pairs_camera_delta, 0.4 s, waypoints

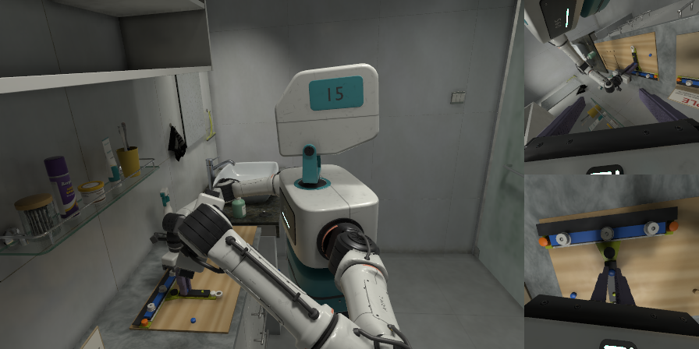R -267 400 1112, 6 94 33, 38 -33 86, 15. L -144 130 698, -25 19 95, -27 93 -26, 128. Base. Camera 765, -7 -94 -33

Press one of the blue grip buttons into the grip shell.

R: position x=+1 y=+0 z=-1 rotation rx=-0.1 ry=+0.0 rz=-0.2 grip=+15 | L: position x=-2 y=+0 z=+0 rotation rx=+0.0 ry=+0.1 rz=-0.1 | base forward=+0 left=+0 turn_left=+0.0
